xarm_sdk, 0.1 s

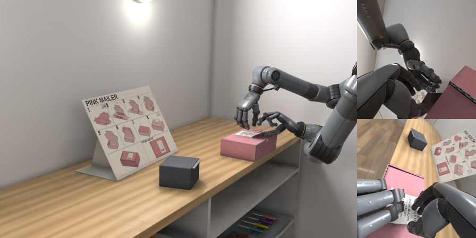R 577 -44 958, -7 -17 -98, 43 88 -19, 24, tips 16 26 124, 25 67 125, 6 67 125, -14 67 121. L 514 -26 958, 76 52 -39, -46 2 -89, 28, tips 17 -23 124, 25 -67 124, 6 -67 125, -13 -41 66. Base. Camera -142 1747 1406, 50 -84 -22, -85 -52 2
right.set_servo_cartesian([576.9, -44.4, 958.3, -169.3, 0.7, 154.0])
right.set_gripper_position(214)
right.move_thumb(16.5, 26.2, 123.6)
right.move_index(25.3, 66.9, 125.0)
right.move_middle(5.6, 66.8, 124.9)
right.move_ring(-14.4, 67.3, 120.7)
left.set_servo_cartesian([514.3, -25.9, 957.9, -113.5, 14.5, -62.1])
left.set_gripper_position(244)
left.move_thumb(16.7, -23.2, 123.7)
left.move_index(25.4, -67.1, 124.4)
left.move_middle(5.6, -67.3, 124.6)
left.move_ring(-13.1, -40.6, 66.4)
base.move(0.0, 0.0, 0.0)

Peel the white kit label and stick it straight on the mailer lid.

right.set_servo_cartesian([570.7, -43.3, 947.2, -169.3, 0.6, 154.0])
right.set_gripper_position(215)
right.move_thumb(16.6, 26.1, 123.6)
right.move_index(25.4, 66.8, 125.0)
right.move_middle(5.6, 67.6, 124.9)
right.move_ring(-14.1, 66.9, 120.7)
left.set_servo_cartesian([514.2, -26.2, 957.9, -113.5, 14.5, -62.1])
left.set_gripper_position(246)
left.move_thumb(17.2, -23.3, 123.7)
left.move_index(25.1, -67.2, 124.4)
left.move_middle(5.6, -67.2, 124.0)
left.move_ring(-13.4, -40.7, 65.9)
